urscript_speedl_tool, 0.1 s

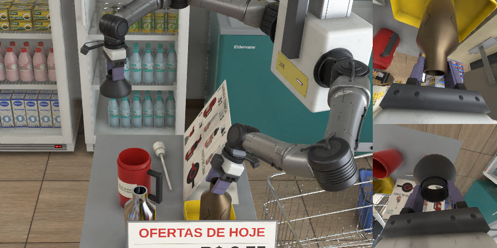R -214 916 1724, 0 100 0, -40 0 91, 53. L 124 1043 1282, -41 90 -12, 28 0 -96, 43. Base. Camera 1281, 2 54 84, 100 -4 0

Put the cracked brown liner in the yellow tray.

speedl(in_tool([0.000, 0.000, 0.000, 0.00, 0.00, 0.00]), a=5) # right
rq_move(139) # right
speedl(in_tool([0.007, 0.001, 0.020, 0.00, 0.00, 0.00]), a=5) # left
rq_move(86) # left
set_base([0.000, 0.000, 0.00])
